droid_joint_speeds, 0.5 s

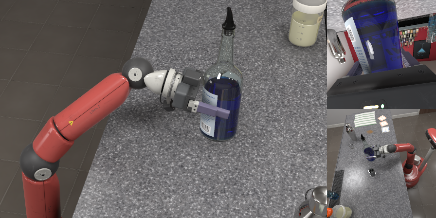R joints -22 -3 -38 59 -44 53 30, 476 -266 1178, 64 -75 -18, 75 66 -8, 91. Torso joints 181. Camera -195 -970 2028, 42 61 -67, 82 -57 0

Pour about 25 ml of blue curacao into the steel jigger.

[-0.20, -0.16, -0.06, 0.16, -0.38, 0.05, -0.44, 0.26, 0.002]
